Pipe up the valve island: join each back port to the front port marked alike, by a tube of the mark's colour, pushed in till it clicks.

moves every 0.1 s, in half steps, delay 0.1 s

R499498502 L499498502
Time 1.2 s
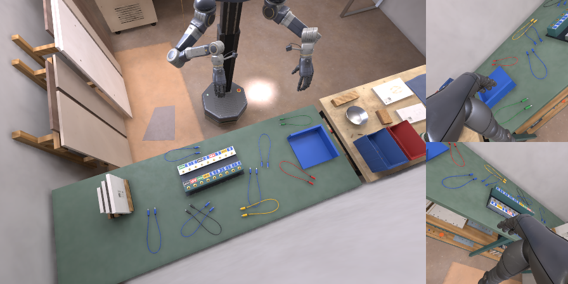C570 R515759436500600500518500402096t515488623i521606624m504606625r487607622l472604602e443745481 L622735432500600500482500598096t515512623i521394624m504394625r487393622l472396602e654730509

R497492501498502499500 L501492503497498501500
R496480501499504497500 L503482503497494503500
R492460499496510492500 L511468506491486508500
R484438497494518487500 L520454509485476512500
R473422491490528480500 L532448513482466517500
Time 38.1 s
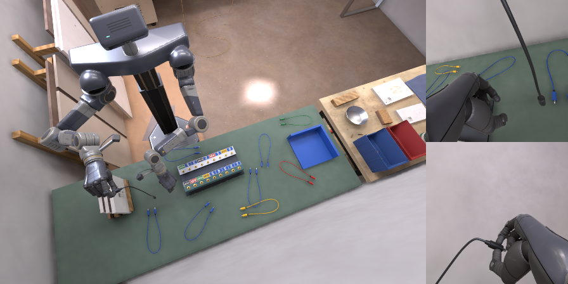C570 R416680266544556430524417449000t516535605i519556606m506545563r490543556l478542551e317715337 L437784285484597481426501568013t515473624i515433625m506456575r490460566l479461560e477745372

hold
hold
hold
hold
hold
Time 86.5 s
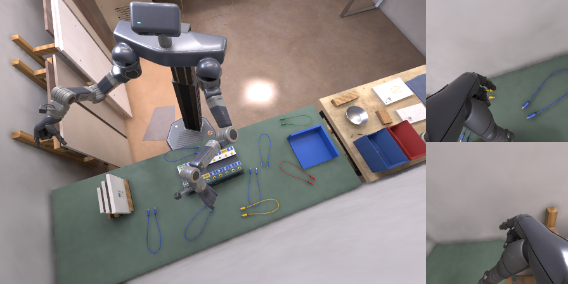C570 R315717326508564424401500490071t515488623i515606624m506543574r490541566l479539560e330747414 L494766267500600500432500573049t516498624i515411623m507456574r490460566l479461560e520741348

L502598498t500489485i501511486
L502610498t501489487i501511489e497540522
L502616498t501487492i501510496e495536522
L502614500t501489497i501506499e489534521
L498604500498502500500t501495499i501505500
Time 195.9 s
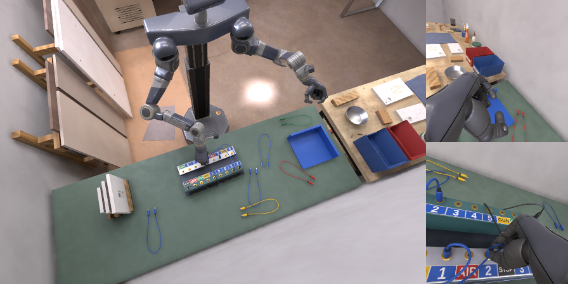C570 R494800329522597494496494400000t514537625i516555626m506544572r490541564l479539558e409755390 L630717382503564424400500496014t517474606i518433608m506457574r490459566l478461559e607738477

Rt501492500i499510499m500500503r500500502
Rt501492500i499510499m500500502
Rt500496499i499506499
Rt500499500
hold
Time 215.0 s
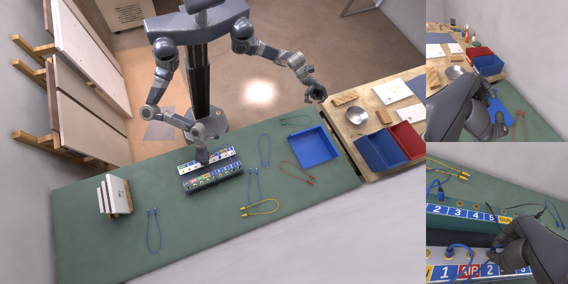C570 R495800330522597497496498400000t515538624i516557625m506544573r491541565l479539558e410754389 L631717382503564424400500496014t517474606i518433608m506457574r490459566l478461559e607738477

Rm500500497r499500497
Rm500500497r499500497l501501497
R496500503m500500497
R494502503503500499500m500500497r500500497
R494508503m500500497r500501497l500500498
R494512503
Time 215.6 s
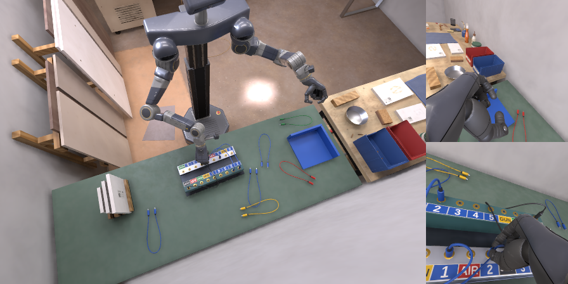C570 R494800330522597497496498400000t515538624i516556625m506544569r490541560l479540554e410754389 L631717382503564424400500496014t517474606i518433608m506457574r490459566l478461559e607738477

R495516504m500500497r500501497l500500498
R496520503
hold
Rm500500497r500501499l500501499
hold
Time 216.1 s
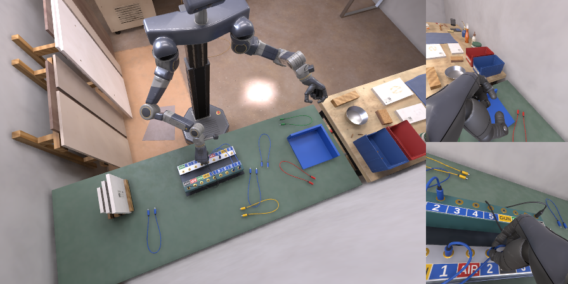C570 R494801330523597497496498400000t515538623i516556625m507544565r490542557l479540552e409755390 L631717382503564423400500496014t517474606i518433608m506457574r490459566l478461559e607738477

hold
hold
hold
R497520505
R497526505
R495532504
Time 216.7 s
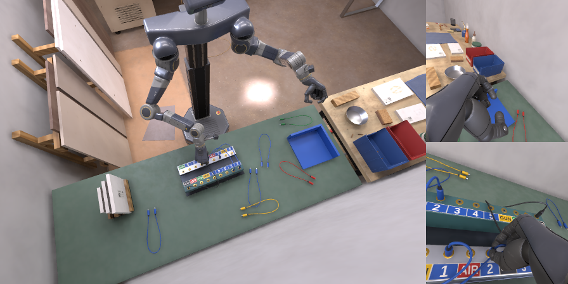C570 R494802330523597497496498400000t516539623i516556625m507544563r490542556l478541551e409755390 L631717382503564424400500496014t517474606i518433608m506457574r490459566l478461559e607738477

R494540506
R494540506t500508498i501493498m500501500l500501500
R494538506t500505499i501496499m500500502r500500501l500500501
R495526504
R496512503m500499504r500499503l501499502e506496492
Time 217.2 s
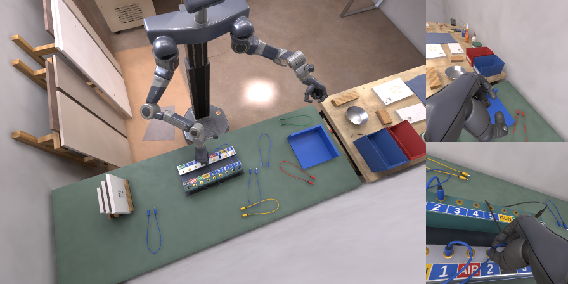C570 R494802330523597496496497400000t517539623i517557625m507544564r490542557l478541552e409756390 L631717382503564423400500496014t517474606i518433608m506457574r490459566l478461559e607738477

R499502502e506492489
R498492504e506492489
R498492504t500507498i500494498l500500501
Rt500508497i501492497m500500499r500501499
Rt500509497i501490497l500501499
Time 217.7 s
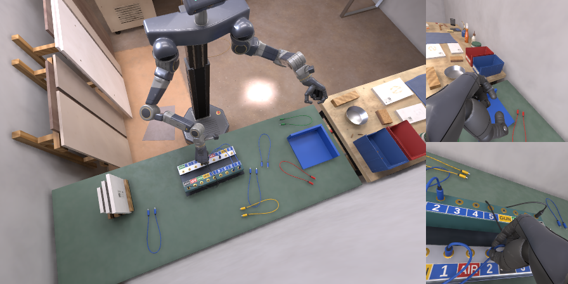C570 R494801330522597498496499400000t516539624i516557625m507544567r490542559l478540554e409754389 L631717381503564424400500496014t517474606i518433608m506457574r490459566l478461559e607738477

Rt501510497m500501498r500501498
Ri502489496m500501498l500501498
Rt501511497i502488496m500501498r499501498
R497496501t501511496m500500498
Rl500500499
Ri501487495r500500499
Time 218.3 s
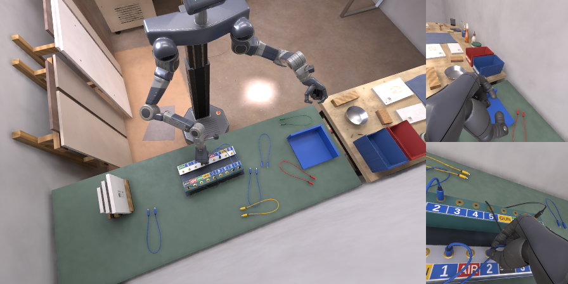C570 R494800330522597498496499400000t515539624i516556625m507545563r490543556l478542551e409754389 L631717382503564424400500496014t517474606i518433608m506457574r490459566l478461559e607738477

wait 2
Rt501510497i502490496m500500501r500500501l500500501
Rt501501499i501498499m500498503r500498503l501498502
Rt500491500i499508500m500500506r500499505l501499504
Rt500488500i499511500m500499506r500498505l501499505
Rt500487500i499512500m500500505r500499504l500499504
Rt500493500i499506500r500500502l500500502
Rm499500502r500500502l500500502
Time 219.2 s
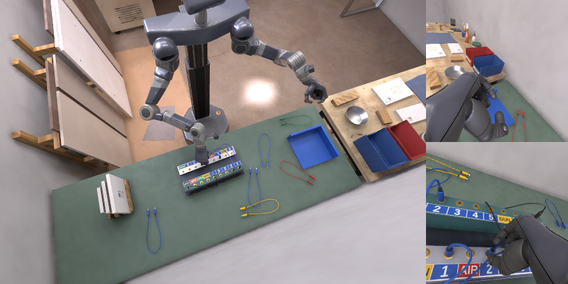C570 R494800330523597498496499400011t515528624i515566625m507543570r490541562l478540556e409754389 L631717382503564424400500496014t517474606i518433608m506457574r490459566l478461559e607738477

Rm499500502r500500502
Ri500499500m500500502r500500502
Rm500500502r500500502l501500501
Rm500500502
hold
Rl500499501
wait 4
R497502501
hold
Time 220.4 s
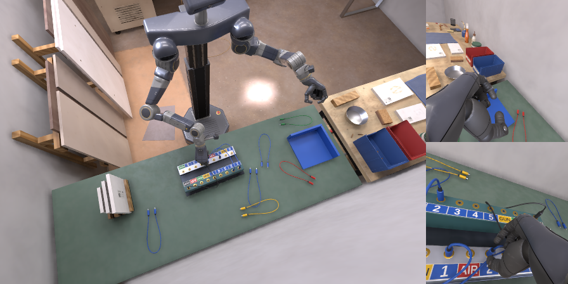C570 R494800330523597498496499400015t515526624i515568625m506543574r490541565l478539559e409754389 L631717382503564424400500496014t517474606i518433608m506457574r490459566l478461559e607738477

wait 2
Lt500500502i499499502
Lt501506509i498491510
Lt500519517i497477517
Lt499531515i498469513
Lt500531508i500475506
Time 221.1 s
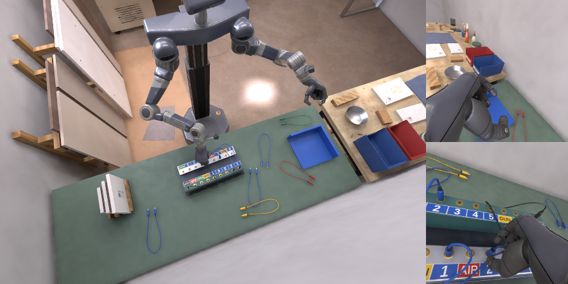C570 R494800330523597498496499400015t515526624i515567625m506543574r490541565l478539559e410754389 L631717382503564424400500496034t518485619i515416623m506457574r490459566l478461559e607738477

Lt498520501i501484499
Lt498510499
hold
hold
R492494502
R486484501
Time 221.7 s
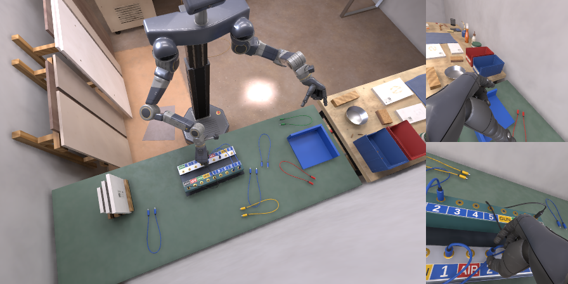C570 R494800330523597498496499400015t515526624i515567625m506543574r490541565l478539559e409754389 L631717382503564424400500496072t515513623i515394624m506457574r490459566l478461559e607738477

R481468501
R478450502
R477428501e486468484
R472410497500502500500e484458478
R460404490499508497500e480458482
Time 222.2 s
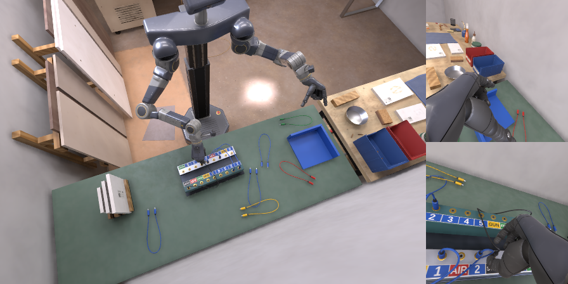C570 R488783330523597497495498400015t515526624i515567625m506543574r490541565l478539559e404748387 L631717382503564424400500496072t515513623i515394624m506457574r490459566l478461559e607738477

R443406483499512497500e474460489
R420418476499516497500e465466502
R401434470500518496500e458474516
R387450465500520496500e455480526
R380462461500520496500e459484530
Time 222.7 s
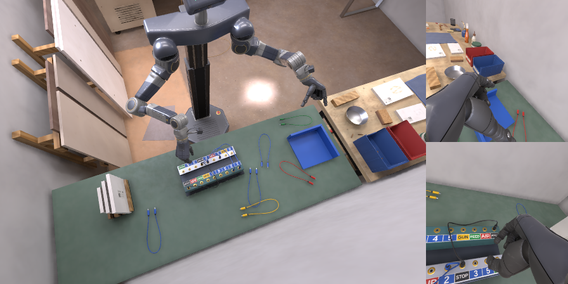C570 R469764323525597493482498402015t515526624i515567625m506543574r490541565l478539559e395740389 L631717382503564424400500496072t515513623i515394624m506457574r490459566l478461559e607738477

R378472460498520495500e462490534
R377480459497520496500e466492534
R377486459499520497500e473494529
R375490458498520495500e477492526
R375496458498522495500e480492521
